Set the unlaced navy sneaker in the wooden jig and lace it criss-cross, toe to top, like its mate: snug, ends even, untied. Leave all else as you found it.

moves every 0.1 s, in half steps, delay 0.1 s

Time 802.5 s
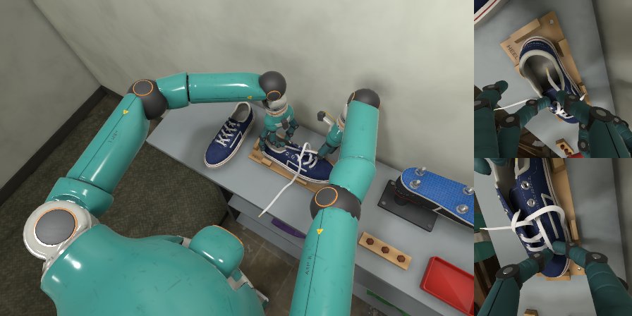C564 R551705344473595488566528570013t500492645i512507646m488537646e539636282 L518697356517598491588490546037t500513646i512428646m488489647e436628347

R508500497e506500498
hold
hold
R500500500
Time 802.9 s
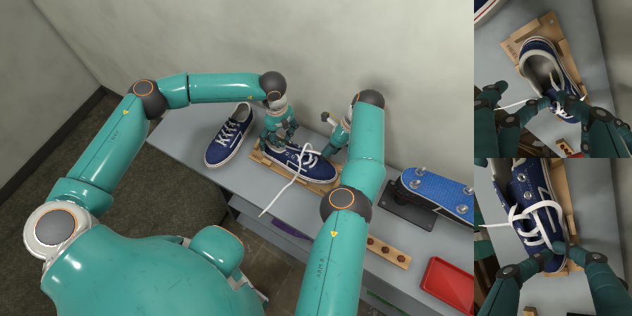C564 R552705343473595488566528570013t500492645i512507646m488537646e540636282 L518697356516598491588490546037t500513646i512428646m488489647e436628347

hold
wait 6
L498500501503506501500
R498500501 L499500503507512500500
R495500503 L499502503512520500500
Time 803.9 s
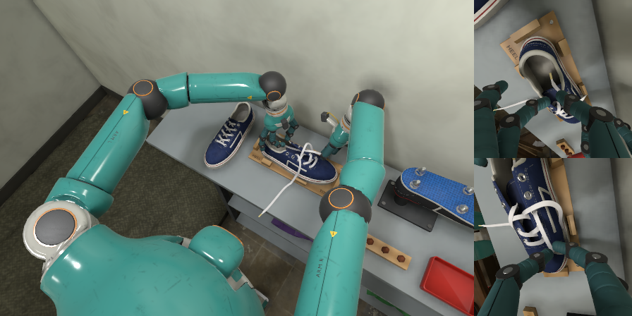C564 R552705343473595488566528570013t500492645i512507646m488537646e540636282 L518697356516598491589489544037t500513646i512428646m488489647e436628347

R495502503 L498502504514528500500
R494502502e504496500 L496502505514532500500
R494500502 L496500505516532499500
R497500502 L496502505517532501500
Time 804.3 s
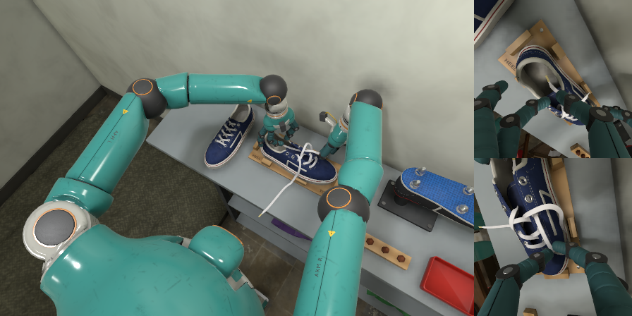C564 R551705343473595488566528570013t500492645i512507646m488537646e539636282 L517697357515599498596486526037t500513646i512428646m488489647e436627348

R494500502 L498502504515532502500
Re494504502 L498502504514530500500
L496502505516530499500
L495502508516530499500
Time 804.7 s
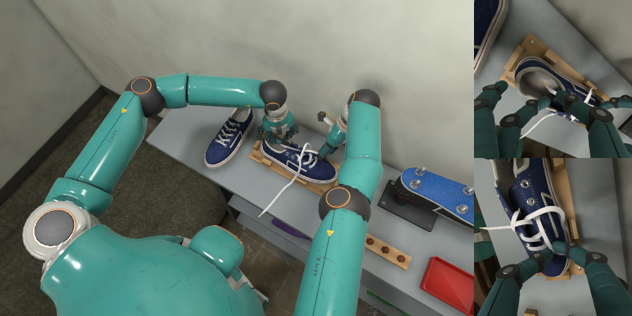C564 R550705344472595488566528570013t500492645i512507646m488537646e539636282 L517697358515599507599485498037t500513646i512428646m488489647e435625348

L496504505515530502500
L498502504513524501500
L499500503509518499500
hold
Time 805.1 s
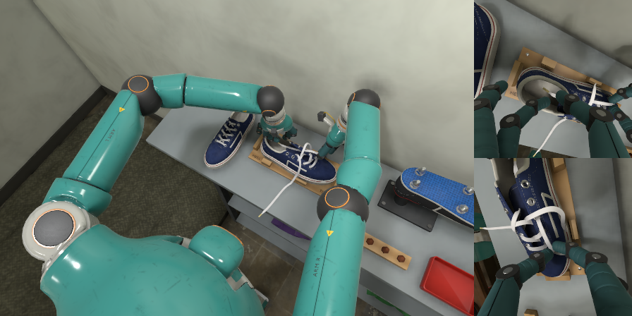C564 R550705344472595488566528570013t500492645i512507646m488537646e539636282 L516698359517598514596487477037t500513646i512428646m488489647e433625348

hold
hold
hold
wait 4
L500506500494500502500
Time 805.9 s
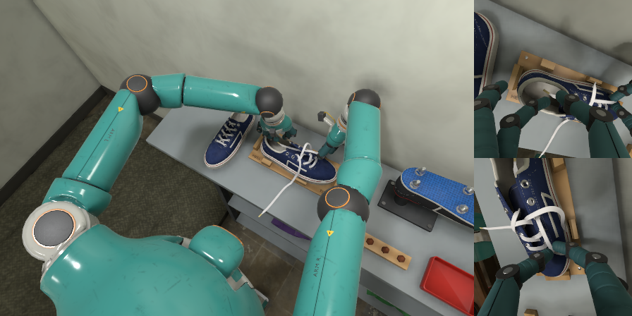C564 R550705344473595488566528570013t500492645i512507646m488537646e539636282 L516698360517597515596487475037t500513646i512428646m488489647e433625348

L498512501488502503500
L498518501481502503500
L499522503478502502500
L499524503482502502500
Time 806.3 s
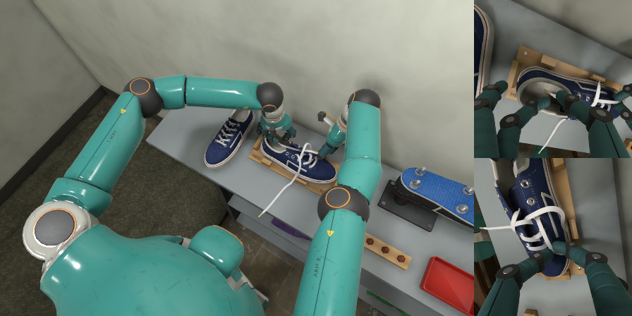C564 R550705344473595488566528570013t500492645i512507646m488537646e539636282 L516702360515599502596486476037t500513646i512428646m488489647e435628348

L498522501488500500500
L500520500
L500516500498500501500
L500514500
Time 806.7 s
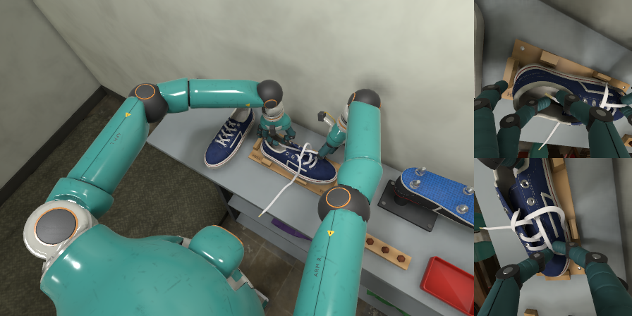C564 R550705344473595488566528570013t500492645i512507646m488537646e539636282 L515706360515599497596485476037t500513646i512428646m488489647e436632347

L500508500
hold
L499502503
hold
Lm500499500
hold
Lm500498500
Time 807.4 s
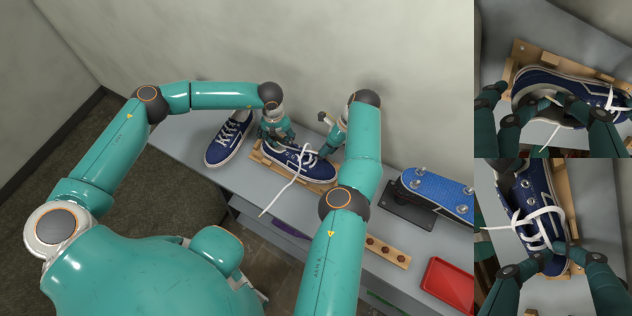C564 R550705344472595488566528570013t500492645i512507646m488537646e539636282 L515707360514599497596485476036t500512645i512428646m488490646e436633347

Lm500497500
Lm500496500
Lt500501501m500495501
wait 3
L500500500
hold
hold
Lt500493498m500504500
L500500500t500492498
Lt500492497
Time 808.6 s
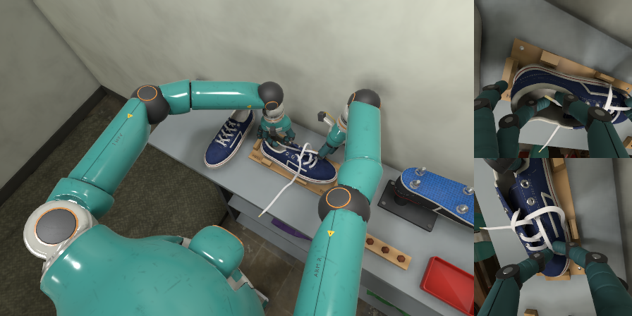C564 R550705344473595488566528570013t500492645i512507646m488537646e539636282 L515707360514599497596485476031t500507645i512428646m488490646e436632347

Lt500497499m500505499
Lt500501500m500503499
Lt500502501
hold
hold
Lt500501500
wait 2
Rt500497499i500504500
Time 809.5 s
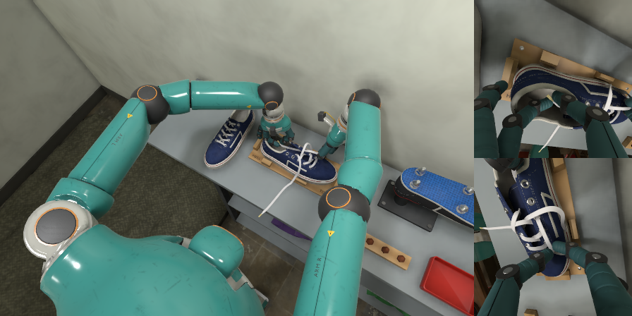C564 R550705344473595488566528570013t500492645i512507646m488537646e539636282 L515707360515599497596485476029t500507644i512428646m488493646e436632347

hold
Rt500497499
Rt500495500i500505501
Rt500494501
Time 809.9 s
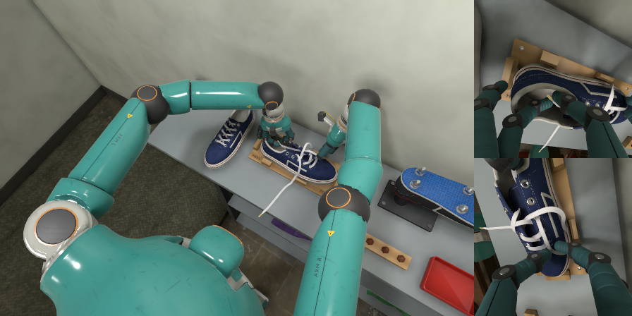C564 R550705344473595488566528570019t500488644i512511646m488537646e539636282 L515707360515599497596485476030t500507644i512428646m488493646e436632347

Rt500494501
Rt500494501
Rt500494501i500501500
Rt500494501
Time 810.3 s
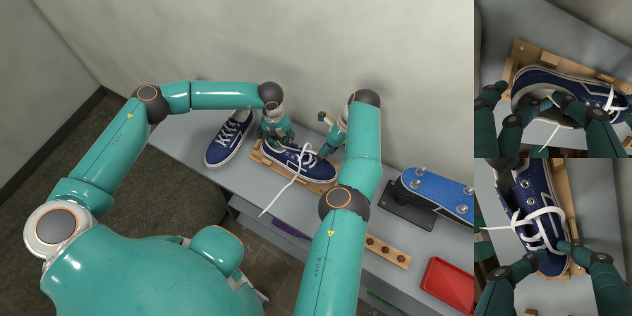C564 R550705344473595488566528570027t500481645i512514647m488537646e539636282 L515707360515599497596485476030t500507644i512428646m488493646e436632347

Rt500494500
Rt500495500
hold
hold
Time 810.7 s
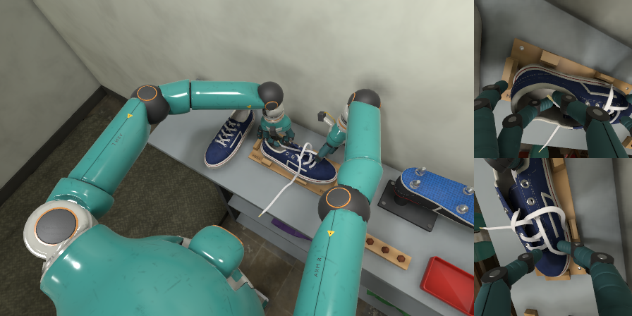C564 R550705344473595488566528570034t500475645i512514646m488537646e539636282 L516707360515599497596485476030t500507644i512428646m488493646e436632347

hold
R501494502
R504488502
R507480503501500502500e509488499
R509476504504500502500e536472489
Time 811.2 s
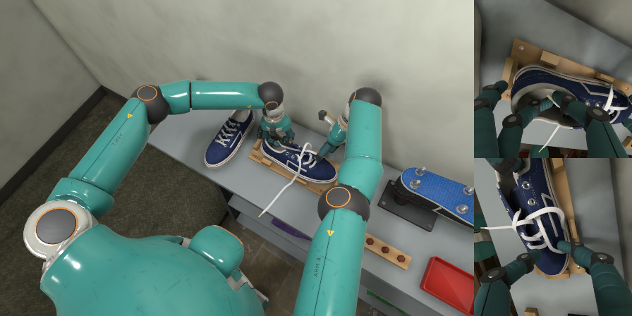C564 R551702344472595489566528570034t500475645i512514646m488537646e540635282 L515707360515599497596485476030t500507644i512428646m488493646e436632347

R509478499508500505500 L500498500
R504478491512500507500 L498496501
R500482486514498508500 L497498499
R499480484521498510500 L494496502
